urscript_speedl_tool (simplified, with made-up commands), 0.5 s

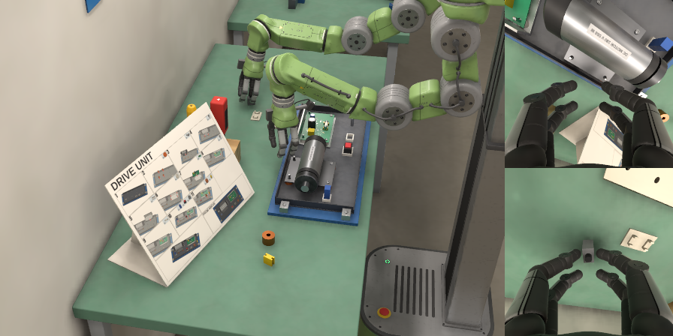R -41 1213 1993, -22 97 -3, 11 0 -99, 22, tips 18 -19 147, 18 19 147, -18 19 146, -18 -18 146. L 68 1127 1572, 0 100 0, 31 0 -95, 35, tips 18 26 147, 18 -25 147, -18 -25 147, -18 25 146. Base. Camera 1246, -1 61 79, 100 2 0

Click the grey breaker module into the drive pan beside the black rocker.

right: speedl(in_tool([0.000, 0.000, 0.002, 0.00, 0.00, 0.00]), a=5)
right: rq_move(231)
right: set_thumb([0.000, 0.010, 0.000])
right: set_index([0.000, -0.011, 0.000])
right: set_middle([0.000, -0.011, 0.000])
right: set_ring([0.000, 0.009, 0.000])
left: speedl(in_tool([0.000, 0.000, 0.000, 0.00, 0.00, 0.00]), a=5)
left: rq_move(184)
left: set_thumb([0.000, 0.000, 0.000])
left: set_index([0.000, 0.000, 0.000])
left: set_middle([0.000, 0.000, 0.000])
left: set_ring([0.000, 0.000, 0.000])
set_base([0.000, 0.000, 0.000])
